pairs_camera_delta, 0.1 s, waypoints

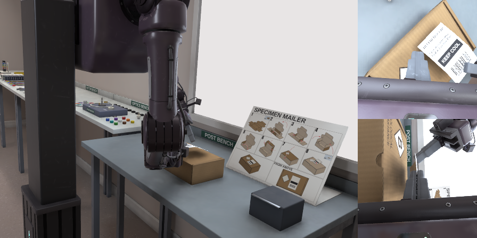R 20 106 1280, 32 -12 94, 8 -99 -15, 0. L 58 87 1388, 36 91 -22, -21 -15 -96, 0. Base. Camera 505, 6 -97 -22

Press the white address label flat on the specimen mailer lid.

R: position x=+0 y=-1 z=+0 grip=-1 | L: position x=+0 y=+0 z=+0 rotation rx=+0.1 ry=+0.0 rz=-0.1 | base forward=+1 left=+0 turn_left=+0.0
